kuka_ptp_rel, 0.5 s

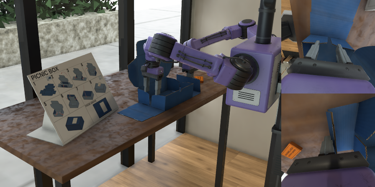R joints 108 53 63 110 -58 -90 87, 472 -216 37, 1 -1 -100, 11 99 0, 0. L joints 115 33 62 98 -45 -87 -13, 508 123 88, 1 0 -100, 99 -11 1, 56. Torso joints 665. Base. Camera -337 1499 671, 52 -78 -35, -83 -55 0

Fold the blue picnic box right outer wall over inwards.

R: PTP_REL {A1 -2.31, A2 -0.74, A3 0.46, A4 -0.64, A5 -2.01, A6 1.31, A7 0.09}
L: PTP_REL {A1 0.08, A2 0.01, A3 0.02, A4 0.00, A5 0.09, A6 -0.08, A7 0.02}
L: GRIP(57.0)
